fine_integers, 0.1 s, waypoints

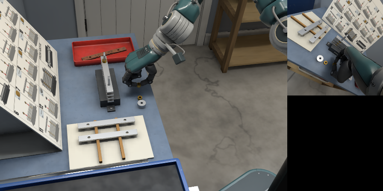R 371 -417 31, 0 0 -100, 92 -39 0, 2, tips 18 34 106, 18 57 108, 7 44 64, -10 41 56, -22 42 51. Camera 825 211 782, -42 -56 -72, -82 57 5
37099,-41749,3082,26134,17402,11,210,1784,3365,10633,1837,5716,10811,657,4432,6368,-955,4136,5650,-2174,4177,5123

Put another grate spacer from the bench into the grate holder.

38120,-41835,9813,26176,17431,-12,0,1839,4037,10299,1954,4980,10378,657,4441,6345,-963,4157,5622,-2148,4183,5094
